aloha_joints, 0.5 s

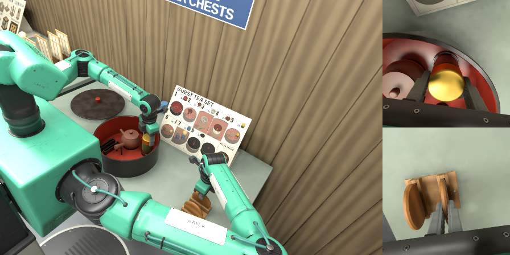R joints 106 77 -119 126 -96 76 138, 434 -379 85, 1 1 -100, 100 0 1, 7. L joints 90 18 -98 104 88 -82 66, 508 -11 101, 0 0 -100, -33 -94 0, 55. Torso joints 624. Base. Camera -119 -559 929, 67 35 -66, 57 -81 15
[1.572, 0.311, -1.713, 1.807, 1.533, -1.434, 1.159, 0.50, 1.843, 1.344, -2.084, 2.195, -1.669, 1.320, 2.413, 0.06, 0.624, 0.000, 0.000, 0.000]

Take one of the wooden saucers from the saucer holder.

[1.557, 0.312, -1.722, 1.807, 1.516, -1.425, 1.161, 0.38, 1.841, 1.344, -2.085, 2.194, -1.671, 1.320, 2.414, 0.00, 0.624, 0.000, 0.000, 0.000]
